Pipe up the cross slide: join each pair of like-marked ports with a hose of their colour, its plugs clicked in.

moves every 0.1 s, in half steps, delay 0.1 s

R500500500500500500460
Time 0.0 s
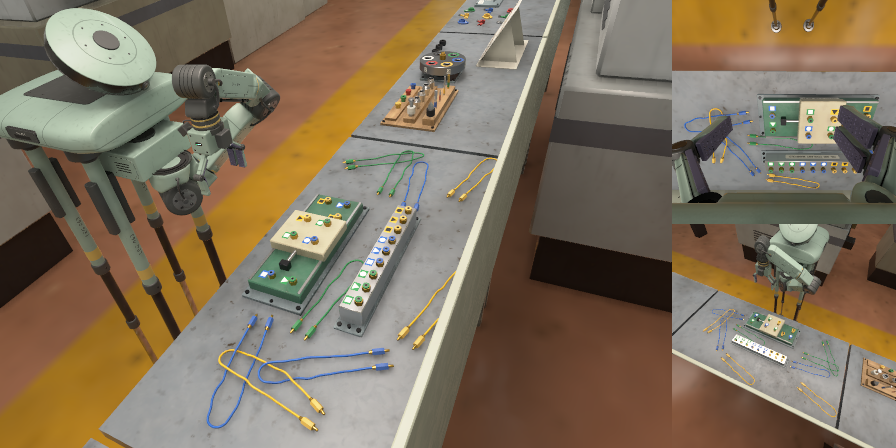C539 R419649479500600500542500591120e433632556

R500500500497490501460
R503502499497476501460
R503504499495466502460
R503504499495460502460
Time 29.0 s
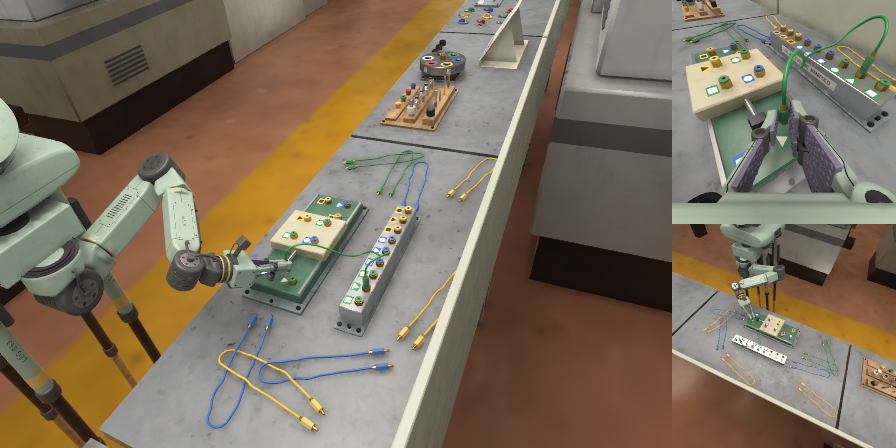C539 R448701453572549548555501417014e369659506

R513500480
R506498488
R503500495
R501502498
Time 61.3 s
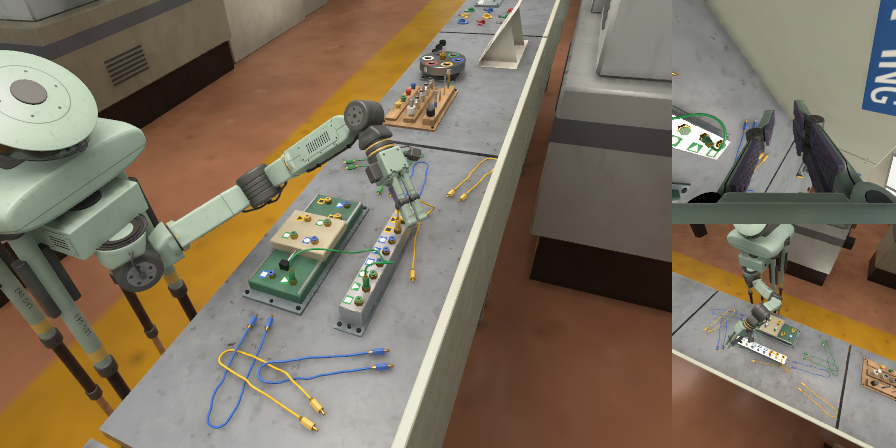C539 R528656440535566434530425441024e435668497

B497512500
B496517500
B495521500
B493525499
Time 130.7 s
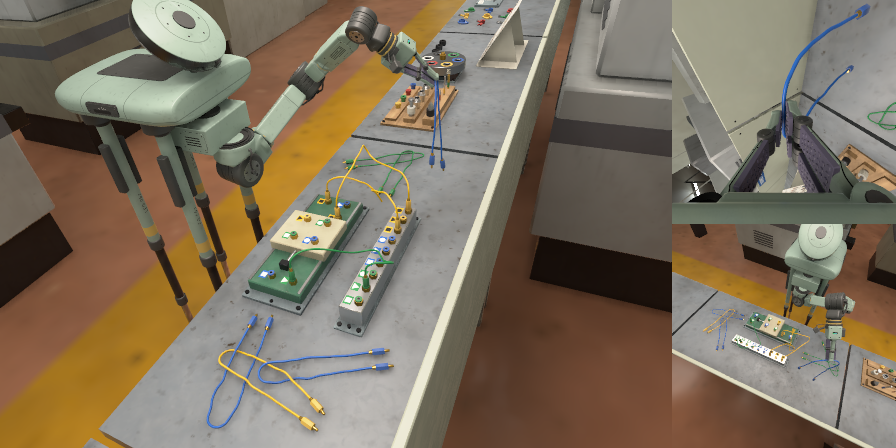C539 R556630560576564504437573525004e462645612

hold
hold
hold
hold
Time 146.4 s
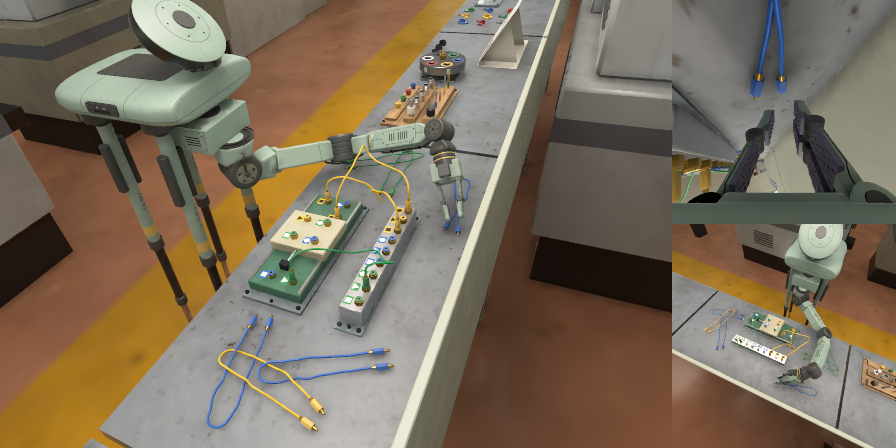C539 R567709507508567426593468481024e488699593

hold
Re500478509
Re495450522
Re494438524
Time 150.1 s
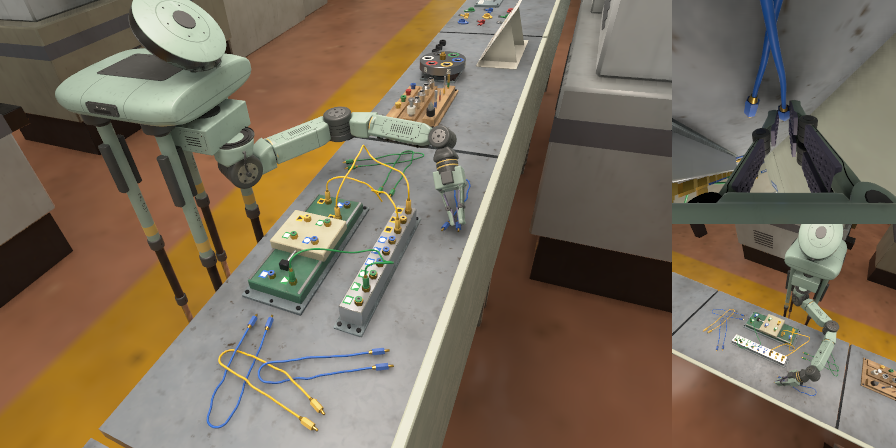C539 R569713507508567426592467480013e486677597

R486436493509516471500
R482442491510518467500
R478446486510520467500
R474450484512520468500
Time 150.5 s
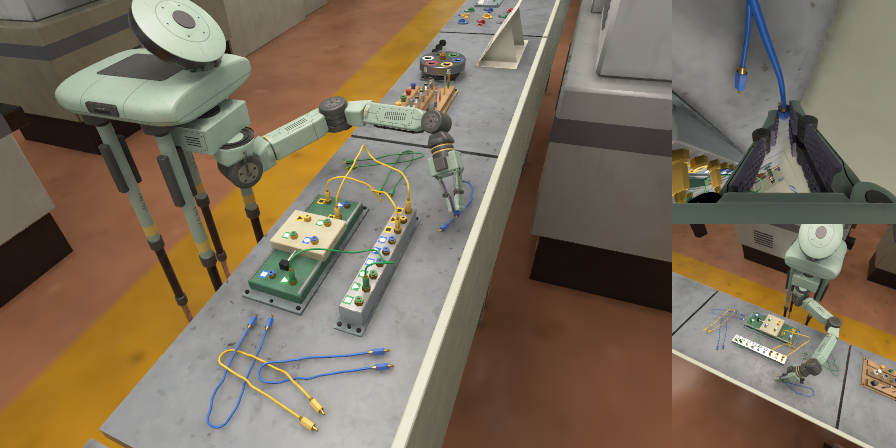C539 R566700505514569429581451468013e484669599

R469452482512520468500
R465456480512520468500
R461460480514520469500
R458462476514522469500
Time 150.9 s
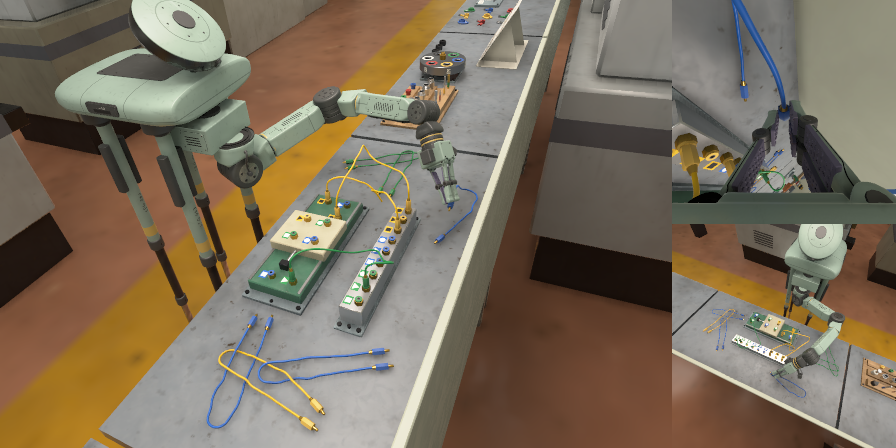C539 R560690501521571433561437452013e481662601

R452464471514522469500
R449468471516520470500
R446472470515520472500e483468502
R443474466517522473500e493486501
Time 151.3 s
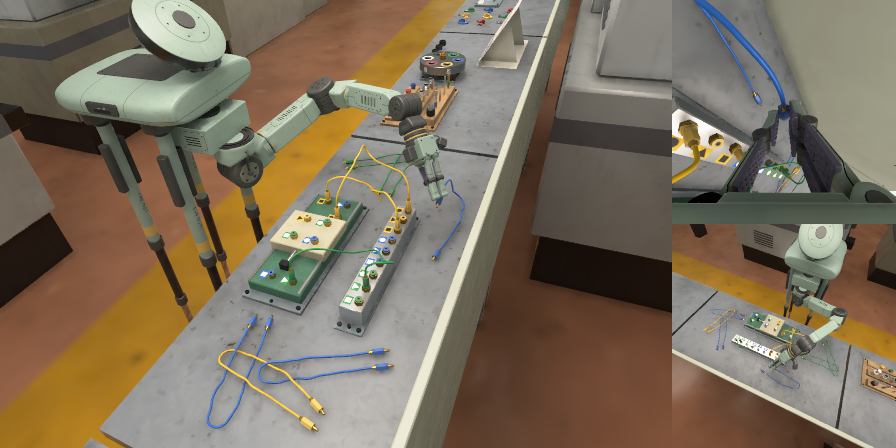C539 R549681495528573438534432435013e476652603

R441476467517522471500e498494499
R443478466517520471500e502498496
R443482466517520471500e506502492
R443486466518522473500e511504488
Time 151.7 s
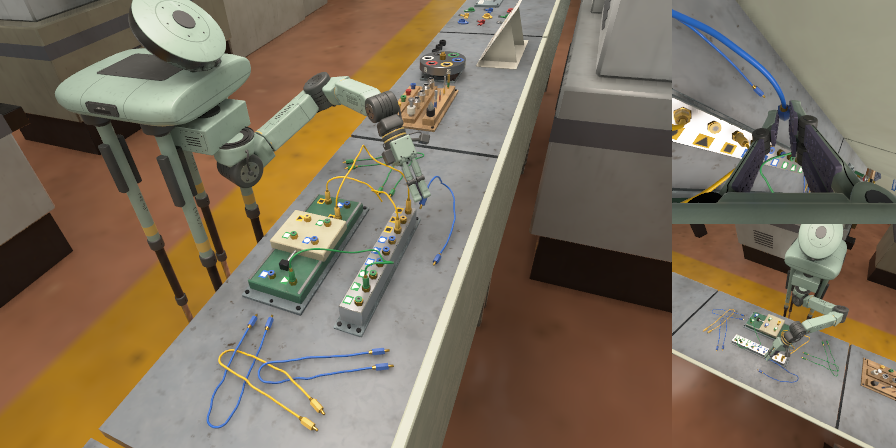C539 R536676488535574442509436424013e476651602

R445490467518522473500e512502486
R448492471518522473500e515502481
R451496472521522473500e513496480
R457500473520520474500e515498476
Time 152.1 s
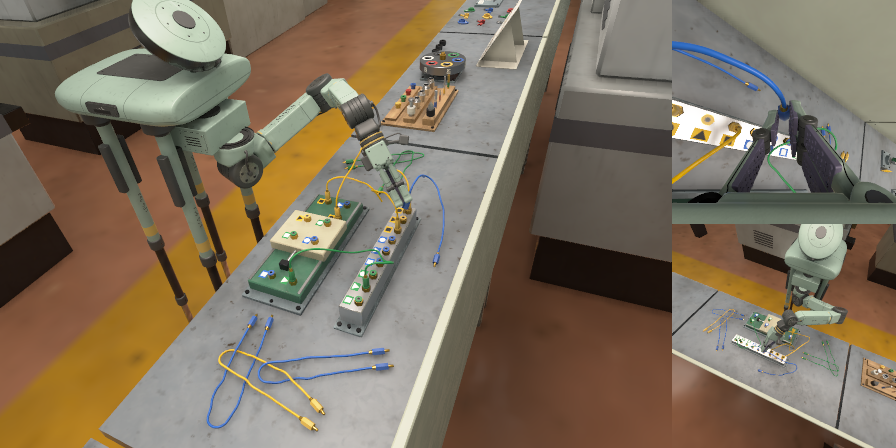C539 R526675482541574446487446417013e478651599

R463504476520520474500e517504475
R465508480522520475500e514498478
R471512483523520474500e517506475
R474516484523520474500e517508475
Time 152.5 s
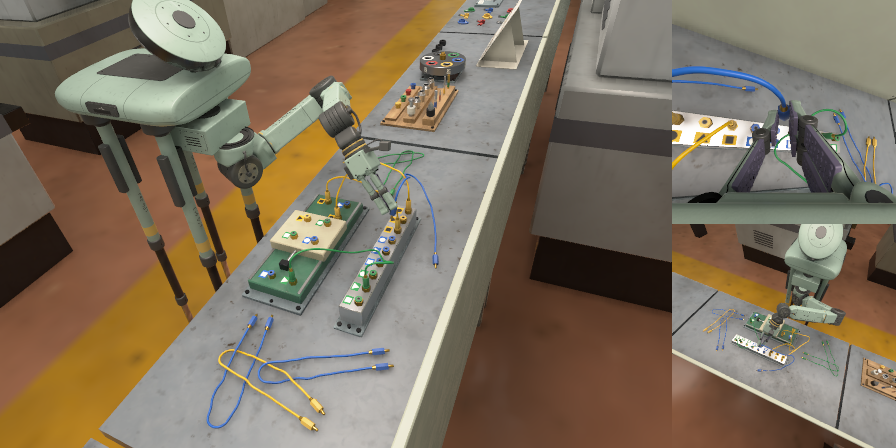C539 R516676476548573452463467413013e482651593

R480522487524520476500e511498479
R483526489525520477500e513502480
R487532491525520477500e518516478
R493538492523518478500e514512482
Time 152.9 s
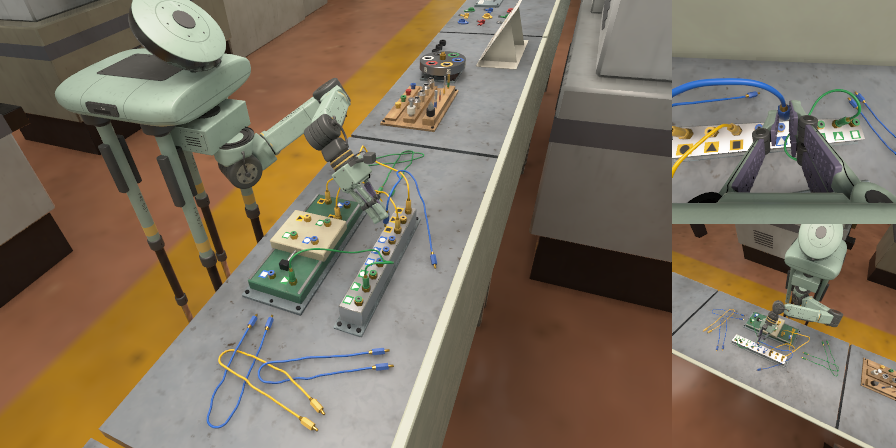C539 R513680474554572456447488416013e484652589

R497542492515512485500
R500542496508506493500
R501526498
hold
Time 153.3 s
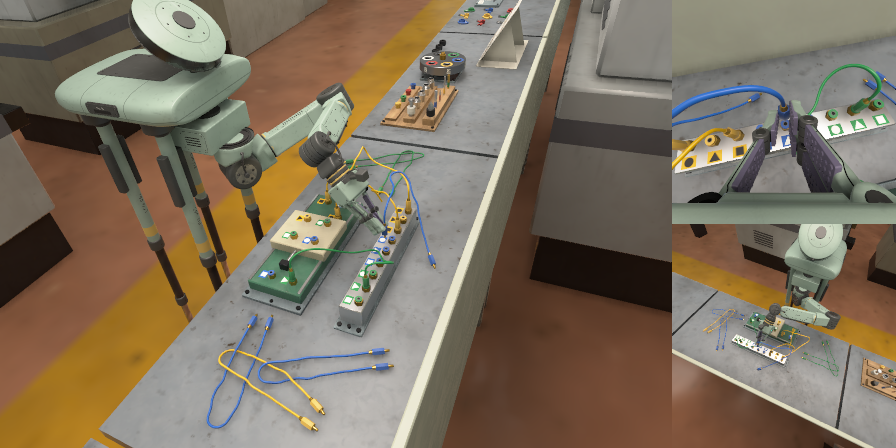C539 R512689473558571460439504421013e486655586

hold
hold
R501520498498500499500
R502536496497500501500
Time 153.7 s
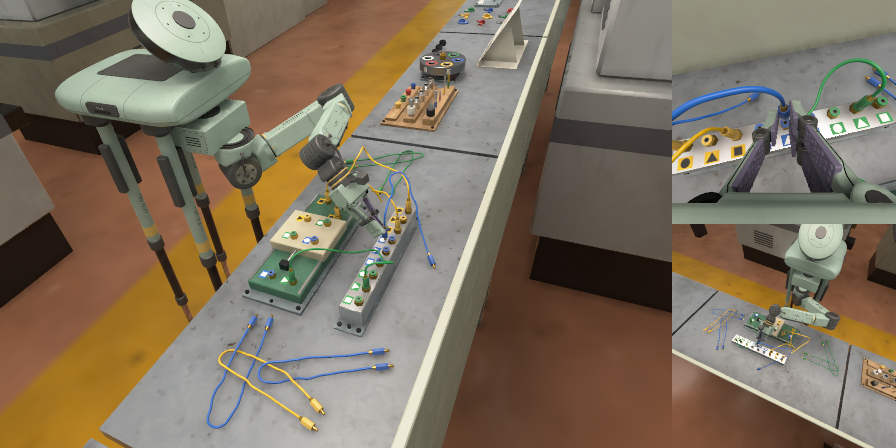C539 R512690472558571459439504421013e487655587

R501536498497500501500
R500526500
R500520500
R500520500
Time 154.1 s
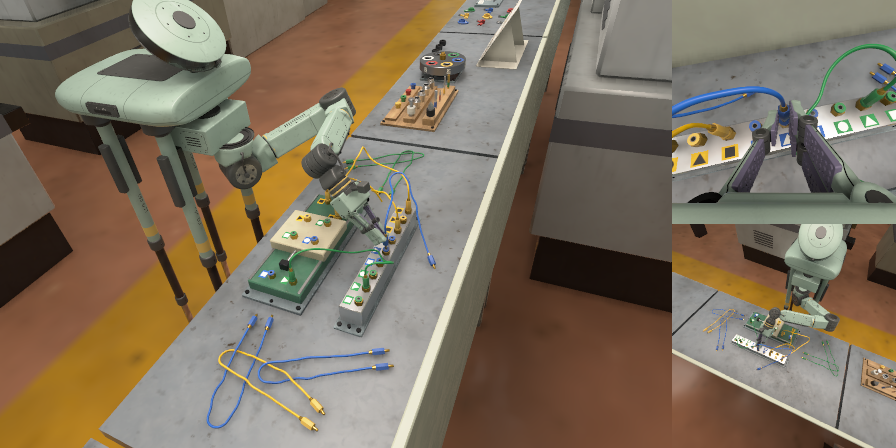C539 R512696472558570458439503421013e487658587

R500520500
R501526498503502504500
R501530498505502507500
R501530498
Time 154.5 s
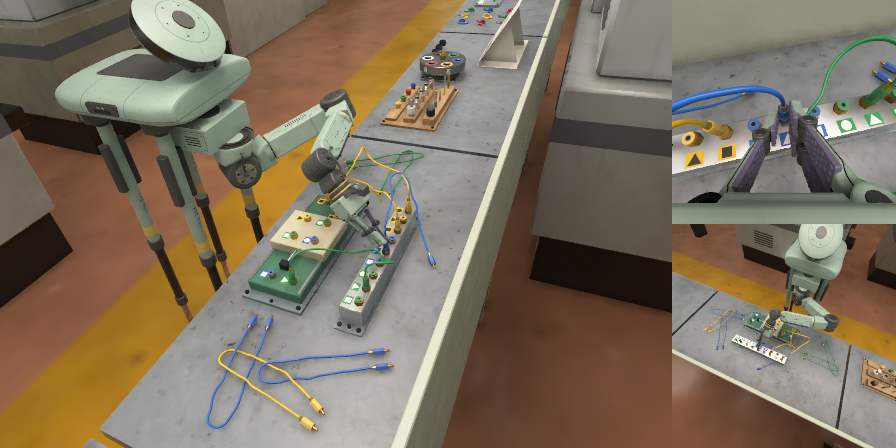C539 R512698472558569458439503421013e488660587

R503536499506500510500
R504540497
hold
hold
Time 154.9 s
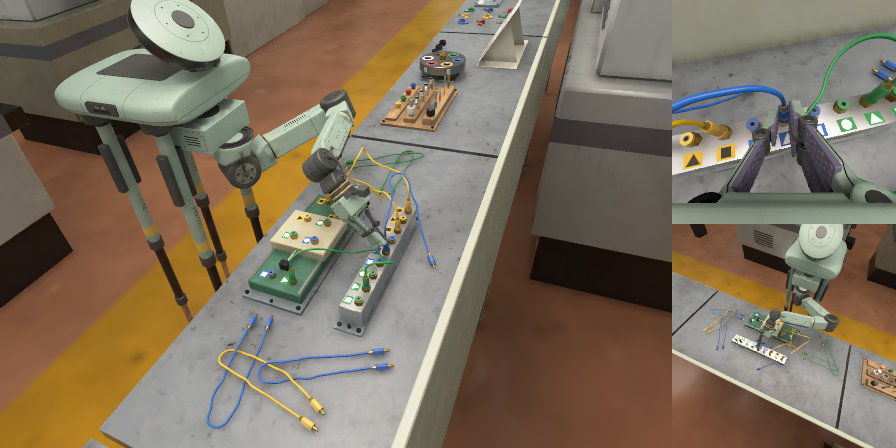C539 R512699472558570458439503421013e488660587

hold
hold
R501520498504500505500
R500506500502500501500
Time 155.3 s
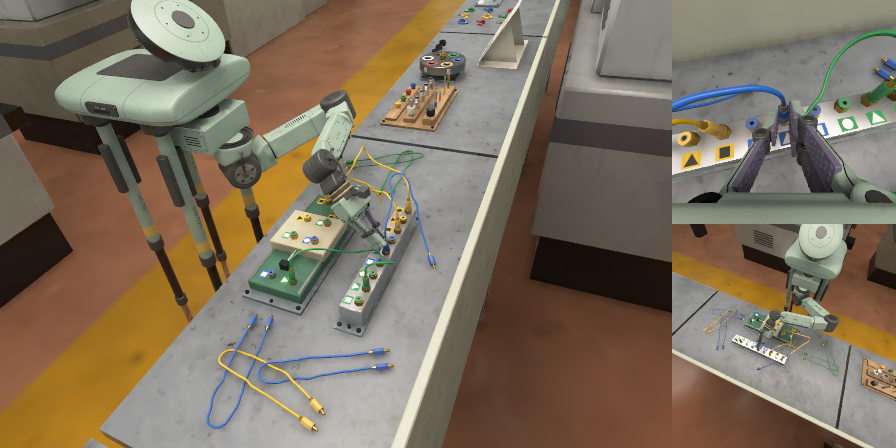C539 R512700472558570458439503421013e488660587

R500500500500502500500
R500496500498502499511
hold
hold
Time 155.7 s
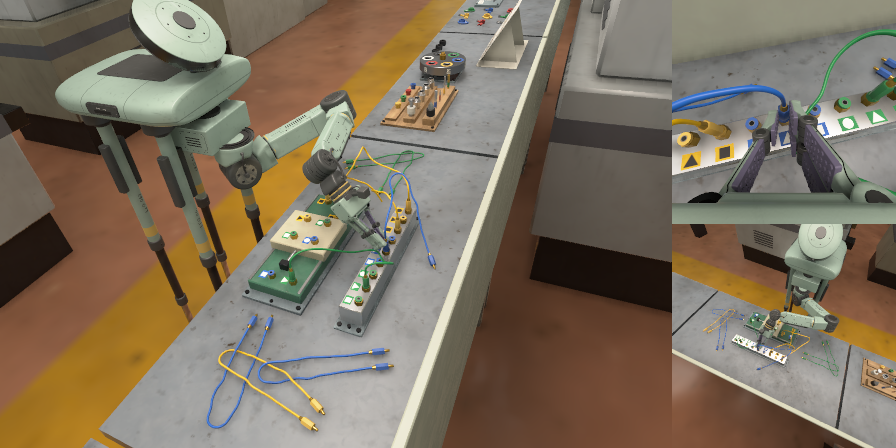C539 R512699472558569457438503421016e488660588

R500500500
hold
R499498502
R495496504
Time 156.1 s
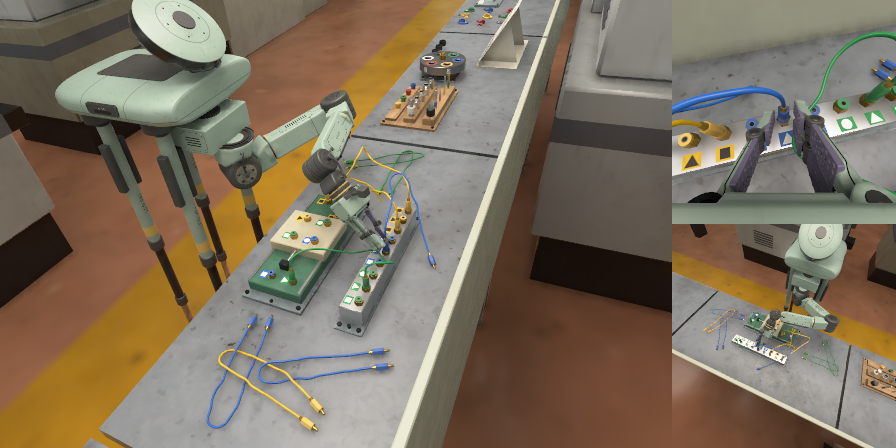C539 R512699472558569457438503421024e488660588

R489488508
R486480511
R479472514
R475464514499498502500
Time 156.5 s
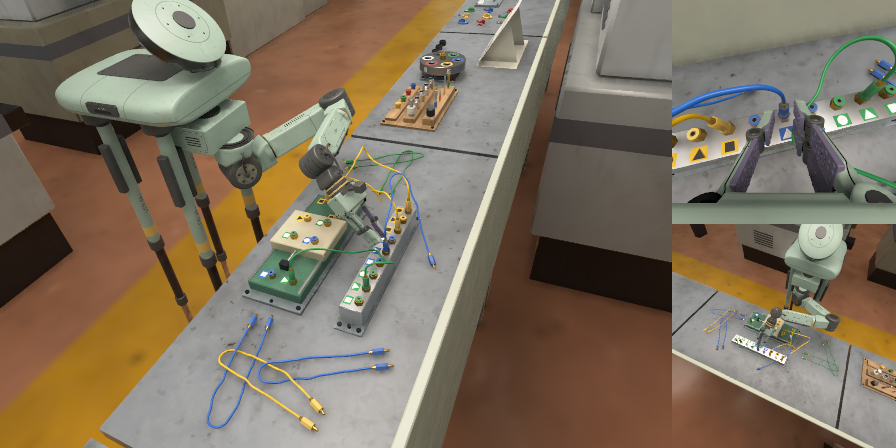C539 R510696474558569457438503421024e487659589

R471446496491488509500
R470430475482478513500
R467424463478472516500
R469426464478474516500e519486442
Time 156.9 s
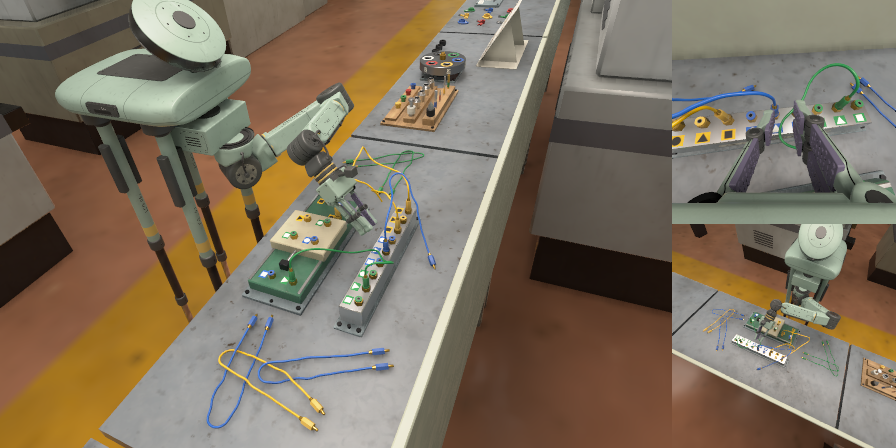C539 R502681471558569458450489414024e486652584

R482456479486484511500e519508460
R495486493e511510483
hold
hold
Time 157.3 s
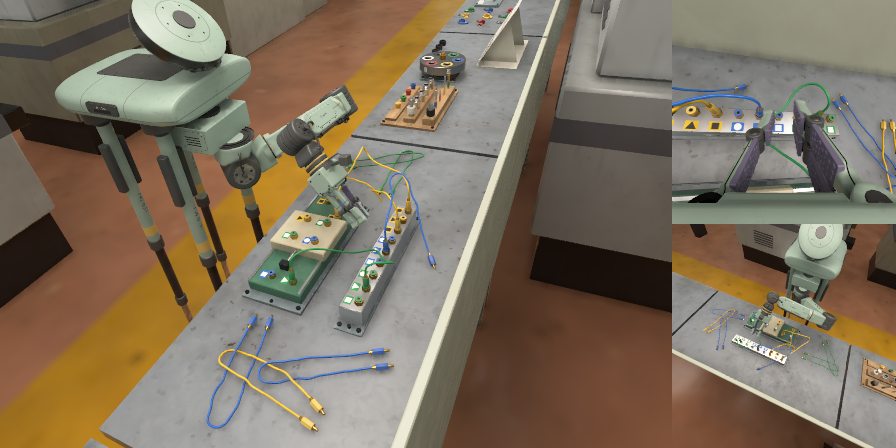C539 R500675468558570457457481412024e489653579

hold
hold
R502502501
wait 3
R495464504
